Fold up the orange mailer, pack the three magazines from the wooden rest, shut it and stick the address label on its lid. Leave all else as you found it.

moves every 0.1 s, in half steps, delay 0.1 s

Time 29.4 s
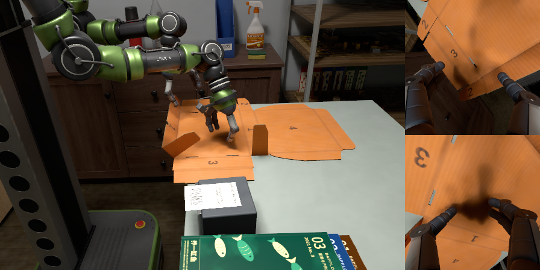C530 R510621459497599511438490578057t500462646i512537646m488537647e425548429 L481608509533593516432535436096t500555645i512443647m488442647e391552530

R485536505 L459494539519564489500t500495500i500505500m500504500
R494538501 L459496539519564489500t500495500i500505500m500504500
R498538501500498500500 L460500541519564489500t500495500i500505500
R497530499 L461502540516564488500t500495500i500505500m500505500
L461506540516564488500t500495500i500505500m500505500
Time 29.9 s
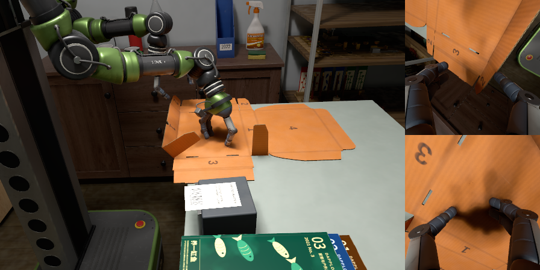C530 R508626459499600501428499570058t500463645i512538646m488538646e424548430 L473607518548587508415548480080t500548645i512450647m488450647e377549532

R496528500t500498501 L464508541517564490500t500495500i500505500m500505500
Rt500498501 L466510540519564489500t500495500i500505500m500508500
Rt500497502 L466514540519564489500t500496500i500505500m500505500
Ri500501501m500501501 L468514539519564489500t500495500i500505500m500505500
L476510533518564487500t500496500i500505500m500505500
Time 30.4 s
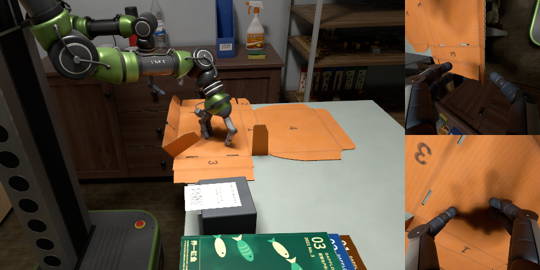C530 R508626459499600501428499570058t500462645i512537646m488537646e424548430 L465609526556583495420555524067t500541645i512457647m488457647e363544530

L485504525517560490500i500505500m500505500
Rt500496502i500502501m500502501 L493500514514544491500t500498500i500505500m500505500
Lt500496500i500503500m500503500
L504500503504510498500t500491498i500506499m500506499
Lt500499500i500501500m500501500
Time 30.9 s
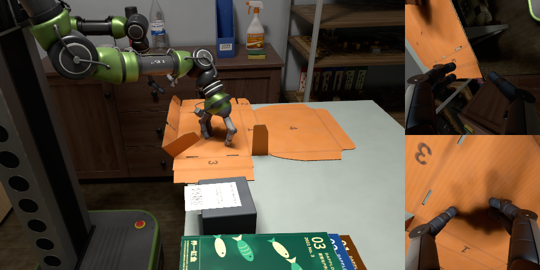C530 R508626459500600500428499570058t500462645i512537646m488537646e424548430 L463609529557581486433556549057t500537645i512462647m488463647e358542527

Rt500495502 Lt500502500
Ri500503501m500503501 Lt500505501
hold
Rt500494501
hold
L507502497
Rt500494501i500504501m500504501 L512502497
Rt500493501
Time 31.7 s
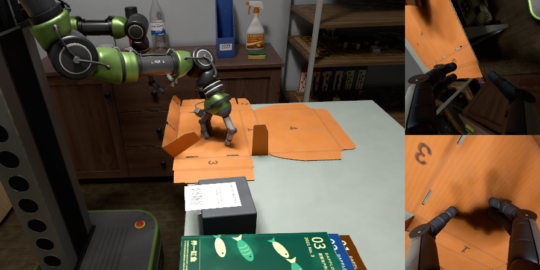C530 R508626459500600500428499570058t500462645i512537647m488537647e424548430 L463609529557581485434556549056t500537645i512464647m488464647e359542527

L508502498
hold
Ri500505500m500505500
hold
Rt500492501
R497528499i500505501m500505501 L511508499501500502500t500498500i500501500m500501500
Ri500505501 L526522499501500506500t500493499i500505499m500505499
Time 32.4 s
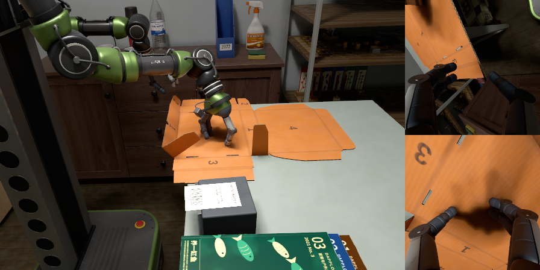C530 R508626459500600500428500570058t500462645i512538646m488538646e424548430 L464610529557581486433556549056t500537645i512464647m488464647e359542527

L539536499501498511500t500495500i500505500m500505500
Rm500505501 L543548502501498513500t500499500i500501500m500501500
L540556505501498513500t500493499i500506500m500506500
R497526499t500491502 L536560510501498513500t500498500i500502500m500502500
Ri500505501 L540544510500508513500t500496500i500505500m500505500
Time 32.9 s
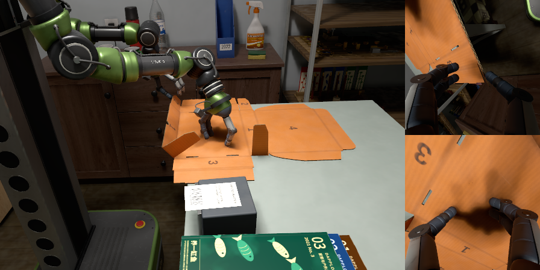C530 R508626459499600501428499570058t500462645i512538647m488538646e424548430 L470617529552584487430551549045t500531645i512469646m488469646e368546527

L557504504494526511500t500497501i500505500m500504500
Rm500505501 L572468493491544509500t500496500m500505500
Rt500491501 L578446474486556509500t500495500i500504500m500505500
L574444454487560510500t500501500i500504500m500505500
Rt500490501 L563450433488560512500i500504500m500504500
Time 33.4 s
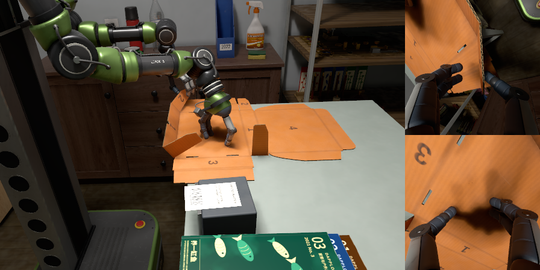C530 R508626459499600500428499570060t500462646i512539647m488539647e424549430 L483615527540587469441550564034t500526645i512475646m488476646e386551526

Rm500504500 L550462414490558511500t500497499i500502500m500502500
L535476400493552508500t500487497i500506498m500506498
Ri500503500 L515490391496548506500t500478493i500512496m500512496
L497504389499544503500t500478491i500515494m500515494
Rm500502500 L477518394498542501500t500488495i500509497m500509497
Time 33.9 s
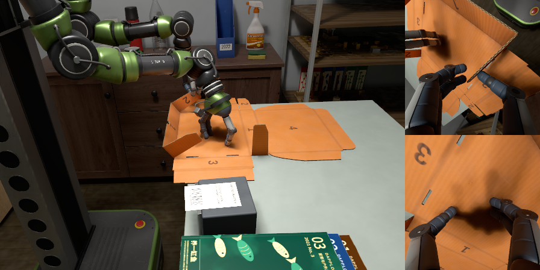C530 R508626459499600500428499570061t500461646i512539647m488540647e424549430 L488610510522587455462550578013t500514642i512484644m488484644e397552528

Rt500490501m500501500 L459532402498540501500t500512506i500492504m500494503
L443544416498540501500t500519508i500489505m500489505
L432554435498540501500t500520508i500489505m500490504
Rm500500501 L435554455500534500500t500513503i500496501
Rt500489501i500502501 L455538475500522500500t500508502
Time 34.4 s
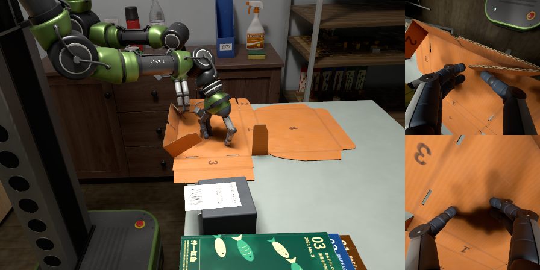C530 R508626459500600500428500570061t500461646i512539647m488540647e424549430 L477618491507587451487550586031t500527647i512478647m488479647e394552530

Rm500499501 L492508497497510499500t500504500i500501499
Ri500502500 L531480519494500496500t500503501
Ri500502500m500499500 L563458545491494491500t500502501
L578442576490490487500t500498500
L565450602491490485500t500494498
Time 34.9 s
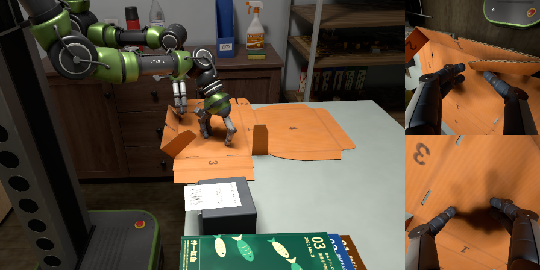C530 R508626459500600501428499570062t500460646i512539647m488539647e424549430 L480615494509585448492552585033t500529648i512479646m488479647e394552530

Rt500491501i500501500 L542468622492490484500t500494498
Rm500498500 L537486617491484486500
L555502589490476493500t500498499
Ri500500501 L583512558487466501500
L604518538486462507500t500499500
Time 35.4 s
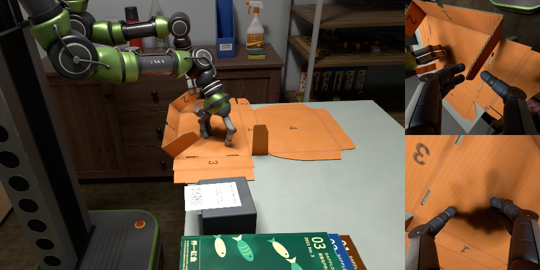C530 R508626459500600500428500570062t500460646i512539646m488539646e424549430 L492610516523579444485560579027t500523645i512479646m488479647e397552527

Rm500498501 L610520532485460509500
L612522536486462509500
Rt500492501i500499500m500498500 L609522544486464507500
L609522557486470502500
Rm500497500 L607522569486474498500
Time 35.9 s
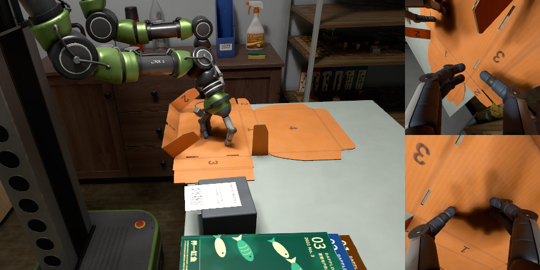C530 R508626459499600500428499570061t500460645i512539647m488539647e424549430 L514614524534574442464567565026t500522646i512479646m488479647e418551530

L606522581487478495500
L605522588488480493500
L605522592487482491500
Ri500498500 L588520580489484492500
Rt500493501 L559514554
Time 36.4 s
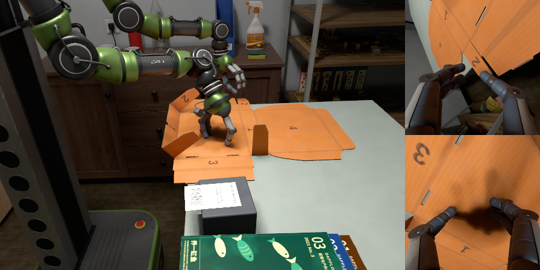C530 R508626459499600500428499570061t500460645i512539647m488539647e424549430 L533618539544567441459574554026t500522646i512479646m488479647e434546537

hold
hold
Rm500496500
Ri500497500
hold
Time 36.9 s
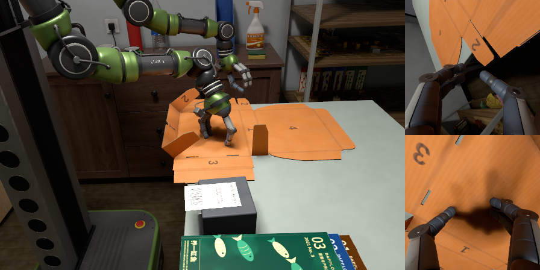C530 R508626459499600500428499570061t500460645i512539647m488539647e424549430 L538619544547565441459576551026t500522646i512479646m488479647e442542541

hold
Rt500494501
L503502496
Ri500497500
hold
Ri500496500 L501502497
Rt500495501
Rm500495500
L502504499
Rt500495502 L500522500499502498500
L498542501496502497500
Rt500495502 L497558499496504497500
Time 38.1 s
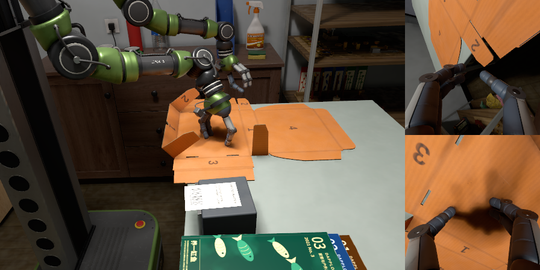C530 R508626459499600500429499570060t500460645i512538647m488538647e424549430 L538620544547565441460576551026t500522646i512479646m488479647e443542542

L497562495496506497500
L501548478496508497500
Rm500497500 L501526460496510497500
Ri500498500 L502500453496510497500
Rm500498500 L501478455499508498500
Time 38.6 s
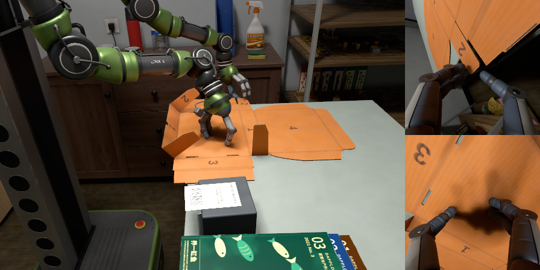C530 R508626459500600500429500570059t500461646i512537647m488537646e424549430 L537629541546562436464578550026t500522646i512479646m488479647e447539543

L502452462503510501500
L503428463506514504500
Ri500499500 L503414459510518507500
Rm500499500 L504410452510518507500
L504416438510518507500
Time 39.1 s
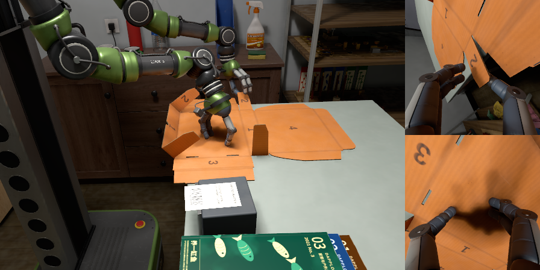C530 R508626459500600500429500570059t500461646i512537646m488537646e424549430 L537618533539565435467576556026t500522646i512479646m488479647e442543538

Rm500499501 L505426425510516507500
Rt500494501 L504444414510516507500
Rm500500501 L503458403510516507500
L503478399509520505500
Ri500500501 L504492396508524503500
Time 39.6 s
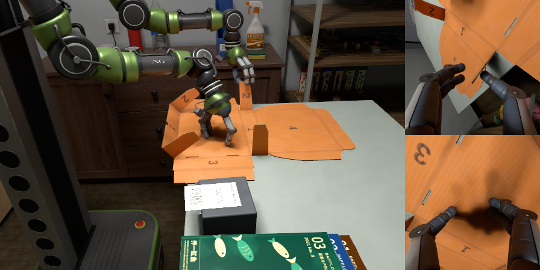C530 R508626459500600500429500570059t500461646i512537647m488537647e424549430 L537606519530570436470571564027t500523646i512479646m488479647e441543533

L503514399505526502500t500499500
L502530402505526502500
Ri500501500 L502550411504522503500
Rm500501500 L503564421503516501500
L503580437
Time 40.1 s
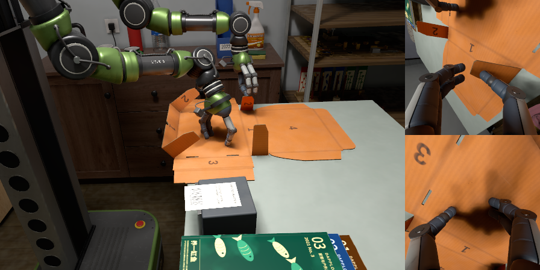C530 R508626459499600500429499570058t500461646i512537647m488537647e424549430 L537608500518574435480567571026t500522646i512479646m488479647e446541526

Ri500501500 L502586453500504500500
Rt500493501i500501500 L501568469t500500499
L502538486
L502488504507492501500
Rt500493501i500502500 L501454517515486504500t500505502
